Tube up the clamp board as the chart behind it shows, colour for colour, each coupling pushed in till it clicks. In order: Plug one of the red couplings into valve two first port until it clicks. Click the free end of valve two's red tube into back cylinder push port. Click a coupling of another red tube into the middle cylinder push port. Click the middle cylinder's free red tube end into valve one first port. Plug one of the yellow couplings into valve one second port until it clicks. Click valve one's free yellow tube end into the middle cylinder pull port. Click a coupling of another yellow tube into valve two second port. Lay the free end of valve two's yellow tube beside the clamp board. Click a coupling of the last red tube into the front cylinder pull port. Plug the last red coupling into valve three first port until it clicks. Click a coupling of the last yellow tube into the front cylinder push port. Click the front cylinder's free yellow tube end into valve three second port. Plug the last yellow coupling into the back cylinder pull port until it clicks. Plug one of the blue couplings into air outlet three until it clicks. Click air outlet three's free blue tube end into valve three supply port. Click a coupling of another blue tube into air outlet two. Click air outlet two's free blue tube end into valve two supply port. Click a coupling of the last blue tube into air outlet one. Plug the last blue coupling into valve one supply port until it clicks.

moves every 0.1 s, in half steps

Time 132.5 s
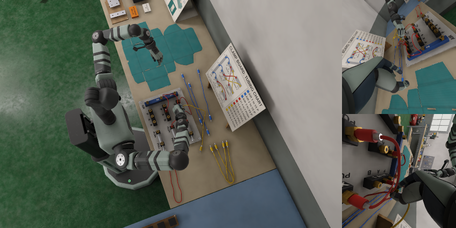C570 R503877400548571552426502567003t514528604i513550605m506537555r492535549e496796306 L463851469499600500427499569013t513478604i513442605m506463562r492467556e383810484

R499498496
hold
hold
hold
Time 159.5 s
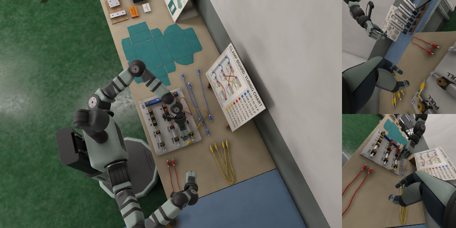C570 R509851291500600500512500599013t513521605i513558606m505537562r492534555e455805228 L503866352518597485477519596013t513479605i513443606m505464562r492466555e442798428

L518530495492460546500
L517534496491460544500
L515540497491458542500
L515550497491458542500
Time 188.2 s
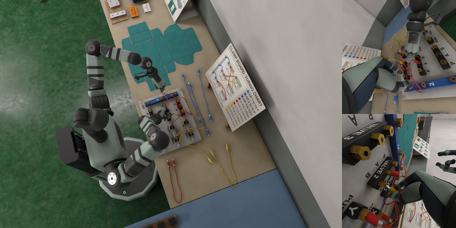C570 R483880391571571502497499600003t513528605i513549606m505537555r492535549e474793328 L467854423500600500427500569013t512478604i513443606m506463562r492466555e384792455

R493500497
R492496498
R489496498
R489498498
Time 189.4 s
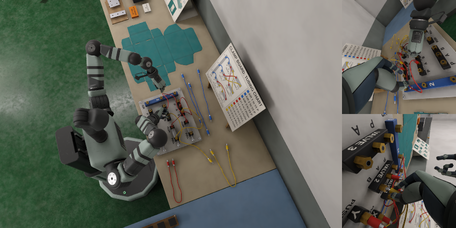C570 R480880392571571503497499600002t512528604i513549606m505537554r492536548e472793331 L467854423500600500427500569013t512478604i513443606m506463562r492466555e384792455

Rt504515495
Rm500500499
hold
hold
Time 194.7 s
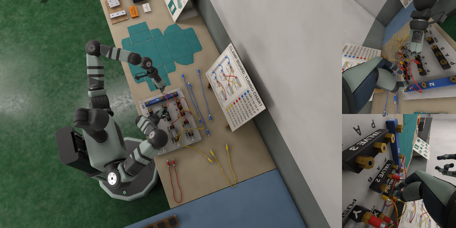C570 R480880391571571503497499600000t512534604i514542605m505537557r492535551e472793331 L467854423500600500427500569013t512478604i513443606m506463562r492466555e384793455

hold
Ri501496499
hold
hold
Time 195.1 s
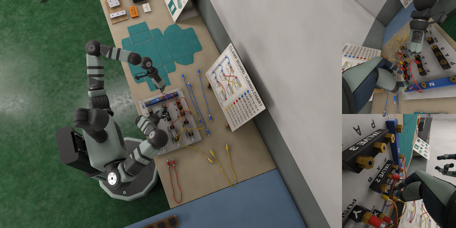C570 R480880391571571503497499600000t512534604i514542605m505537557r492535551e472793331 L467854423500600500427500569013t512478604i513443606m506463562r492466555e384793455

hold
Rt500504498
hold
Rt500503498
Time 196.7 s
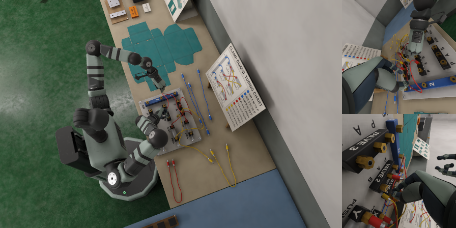C570 R480880391571571503497499600000t512532604i515540605m505537557r492535551e472793331 L467854423500600500427500569013t512478604i513443606m506463562r492466555e384793455

R513492498500496512500
R529484500504490524500t500501499i500503500m500500501r500499501
R542482499514486525500t500494500i499511502m500500503r500499503
R542486499520484520500t500488500i498518501m500500505r500499504
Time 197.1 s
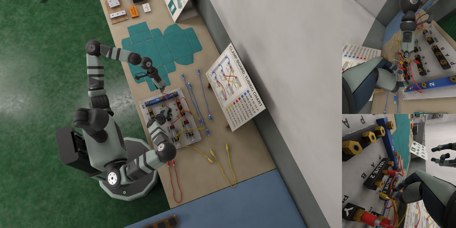C570 R487879392559580512490492599000t512529604i515543606m505537559r492534552e482794316 L467854423500600500427500569013t512478604i513443606m506463562r492466555e384792455

R528504499515490512500i498518501r500500504
R513520501
R501518502i499506499r500500501
hold
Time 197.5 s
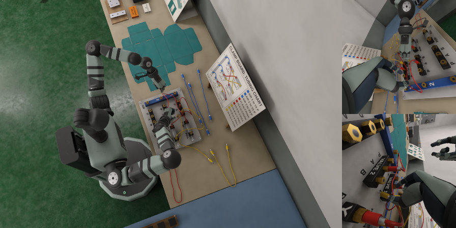C570 R490882392556581517488488599015t512520604i513559606m505537562r492534555e487800308 L467854423500600500427500569013t512478604i513443606m506463562r492466555e383793455

Rt500500501i499500500
hold
Rt501501500
hold
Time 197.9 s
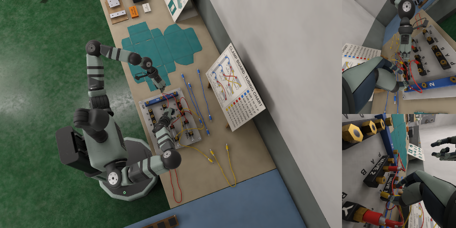C570 R490882392556581517488488598015t512520604i512559606m505537562r492534555e487800308 L467854423500600500427500569013t512478604i513443606m506463562r492466555e384793455

R503504501
R512516500t500501500
R519524500499498503500
R522526500
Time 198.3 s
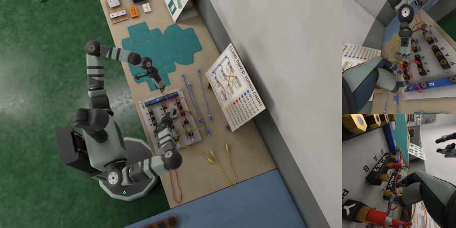C570 R492885393555582517487488598014t513521604i512559606m505537562r492534555e488803308 L467854423500600500427500569013t512478604i513443606m506463562r492466555e384793455

R519524500
R514520500
R512514500
hold
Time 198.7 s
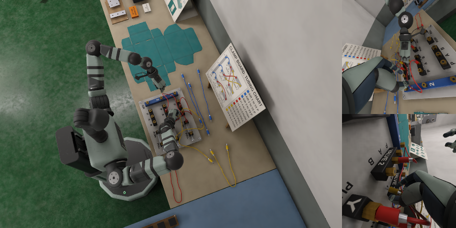C570 R496890393555582517487488598014t513521604i512559606m505537562r492534555e490806308 L467854423500600500427500569013t512478604i513443606m506463562r492466555e383793455

hold
hold
R499498498t500503500i500495500
Rt500504500i501494500
Rt500504500i501493500
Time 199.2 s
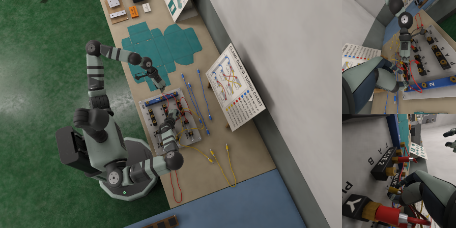C570 R496890393555582517487488598010t513523604i513556606m505537562r492534555e490807308 L467854423500600500427500569013t512478604i513443606m506463562r492466555e383793455

Rt500504500i501493500
Rt500503500i501494500
Rt500503500i501493499
Rt500501500i500496499
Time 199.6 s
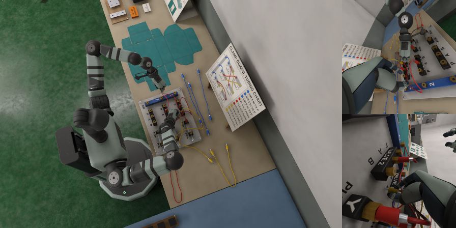C570 R496890393555582517487488598005t513526605i514550606m505537562r492534555e490807308 L467854423500600500427500569013t512478604i513443606m506463562r492466555e384793455

Rt501507498i501492497m500500499r500500499
Rt501512496i501488495m500500497r500500497
Rt501514495i502487495
Ri502487495m500500497
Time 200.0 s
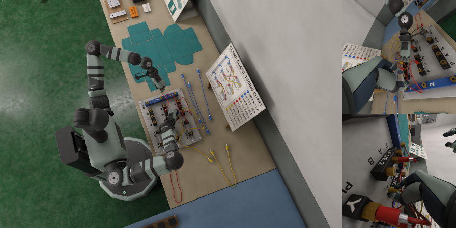C570 R496890393555582517487488598003t513527604i513548605m505537560r492534553e490807308 L467854423500600500427500569013t512478604i513443606m506463562r492466555e384793455

Rm500500497r500500498
Rr500500498
Rm500500497r500500498
hold
Rm500500498r500500498
Rm500500498
hold
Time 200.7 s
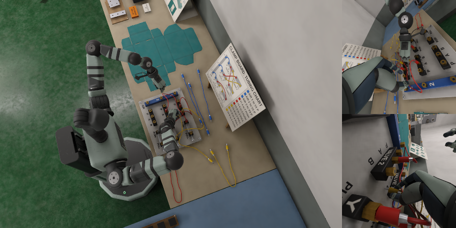C570 R496890393555582517487488598003t513527604i513548605m506537555r492534549e490807308 L467854423500600500427500569013t512478604i513443606m506463562r492466555e384793455

Rm500500498r500501498
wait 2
R499476498e499490491
R498450497500498500500m500501499r499501499
R492424495501490497500
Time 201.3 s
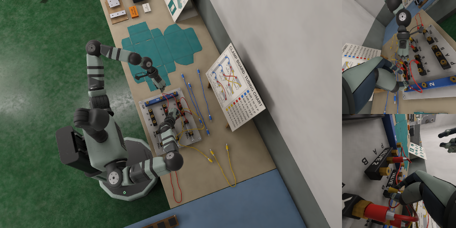C570 R496885393555582517487488598003t513527604i513548605m506538553r492535547e489804306 L467854423500600500427500569013t512478604i513443606m506463562r492466555e383793455

R484408494500478493500
R479402490501460487500e487452439
R472414490502444482500
R458448487504438481500
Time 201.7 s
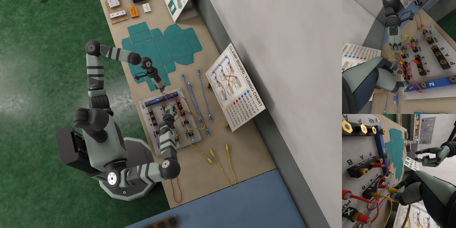C570 R492867392555578530464489593004t513527604i513548605m506538553r491536547e486793294 L467854423500600500427500569013t512478604i513443606m506463562r492466555e384793455

R445486486503440483500
R450528490501454487500
R464558492502470492500
R481560496502484496500
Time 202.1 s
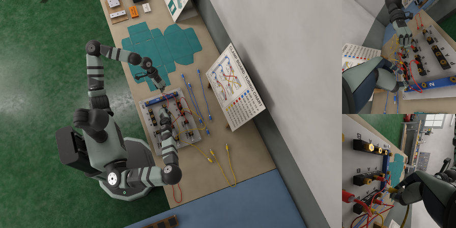C570 R481870391547571552429495570004t513527604i513548605m506538553r491536547e489797291 L467854423500600500427500569013t512478604i513443606m506463562r492466555e384793455

R493544497
R498524497
hold
hold
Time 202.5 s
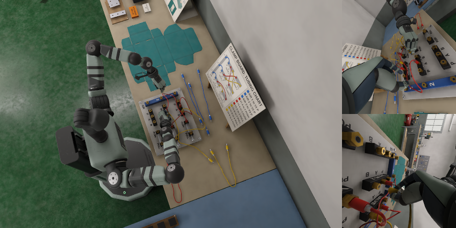C570 R481876391546571554427495569004t513527604i513548605m506538553r491536547e491802292 L467854423500600500427500569013t512478604i513443606m506463562r492466555e383793455

hold
R499508498499500498500
R499518498499500496500e506516506
R499518498499500496500e506518506
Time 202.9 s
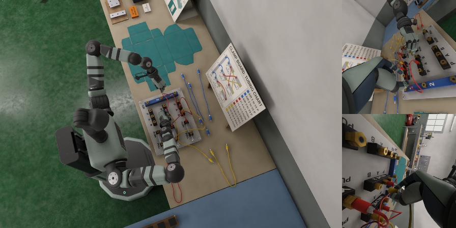C570 R481878391547570553427496569004t513527604i513548605m506538553r491536547e491803293 L467854423500600500427500569013t512478604i513443606m506463562r492466555e383793455

R499512498
R499508498
R499508498
R499508498
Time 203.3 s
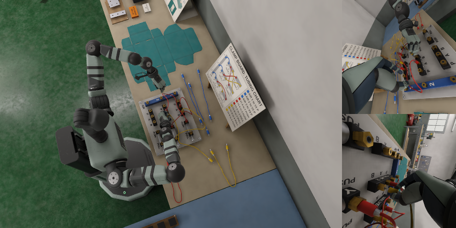C570 R481880391547570553427497569004t513527604i513548605m506538553r491536547e492805294 L467854423500600500427500569013t512478604i513443606m506463562r492466555e383793455

R498506497
hold
hold
hold
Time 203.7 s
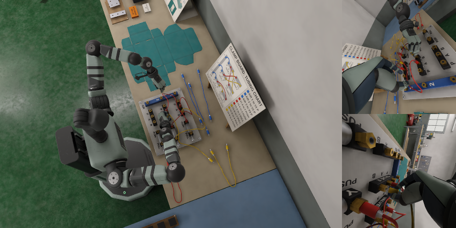C570 R480881391547570553427497569004t512527604i513548605m506538553r491536547e492806294 L467854423500600500427500569013t512478604i513443606m506463562r492466555e383793455

R502502496500492500500t504520493i504481492m500499500
R504504495500482500500t504523491i504478490
R503506493500478500500t505524490i505477489
R502510492500476500500
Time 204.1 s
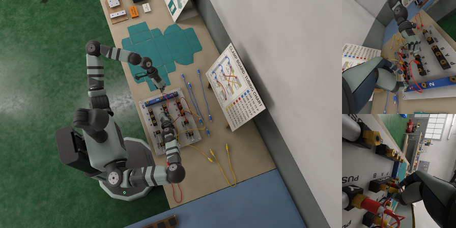C570 R481882391542570558420497561002t512528604i513548606m506538553r491536547e492807293 L467854423500600500427500569013t512478604i513443606m506463562r492466555e384793455

R503512493500476500500t504522491
R503512493500478500500
hold
hold
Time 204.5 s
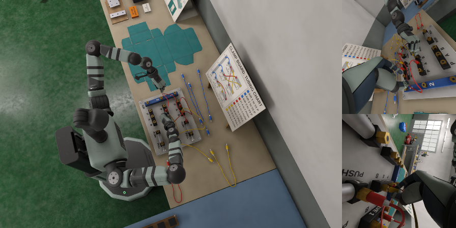C570 R481883391533569564413497548002t512528604i513548606m506538553r491536547e493808292 L467854423500600500427500569013t512478604i513443606m506463562r492466555e384793455

R501508494497498499500
hold
hold
R501504497500500500500t504517494i504481492
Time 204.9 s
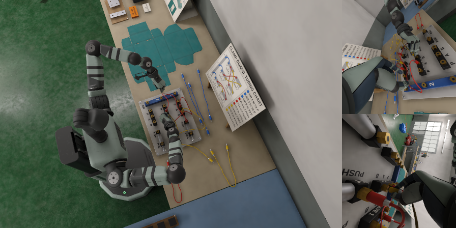C570 R481883390532570564412497548002t512529604i513548606m506538553r491536547e492808292 L467854423500600500427500569013t512478604i513443606m506463562r492466555e384793455

R499500498499500498500t501506498i501493498
R497494499490500488500t500499500i500501500
R496486501479500478500
R492476503465500465500
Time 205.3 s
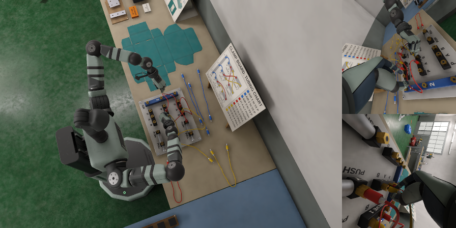C570 R481882390536571560412505547005t512527604i513550606m506538553r491536547e490801296 L467854423500600500427500569013t512478604i513443606m506463562r492466555e384793455

R491470501456500455500t499500500i500500499e434400579
R493472497453500450500t500498500i500502500e420408586
R498478494457500452500t500494500i499508499m500499502r500499502
R501486494468500466500t500493500i499507500m500500504r500499504
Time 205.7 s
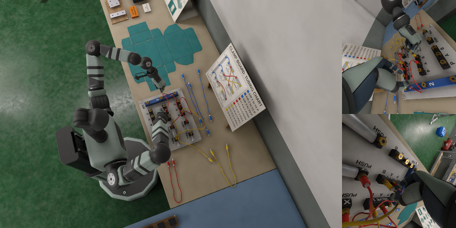C570 R481875390563569535423552537007t512525604i513553606m506537553r491536547e474782314 L467854423500600500427500569013t512478604i513443606m506463562r492466555e383793455

R501494494480502480500m500498505r500500505
R501498494491502489500t500496501m500500506r501499505
R499498496498500497500m500500504r501499504
Rm500501504r500499504
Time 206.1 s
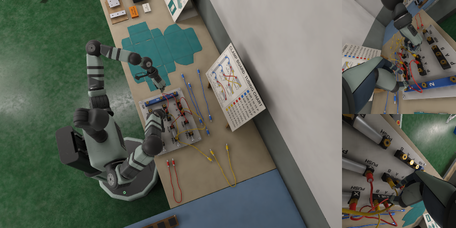C570 R481874390570566528429562532015t513520604i512558605m506536559r492534553e468779319 L467854423500600500427500569013t512478604i513443606m506463562r492466555e384793455

hold
hold
Rt500501500m499500501
R499500498
hold
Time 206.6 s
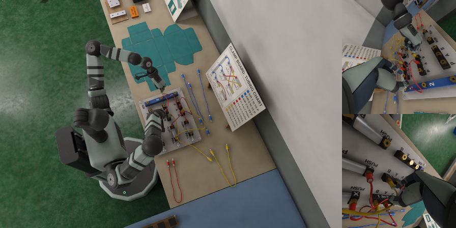C570 R481874390570566528429562532015t513520605i512558605m505537562r491534555e468779319 L467854423500600500427500569013t512478604i513443606m506463562r492466555e384793455

Rt500501500
Rt500501500
hold
hold
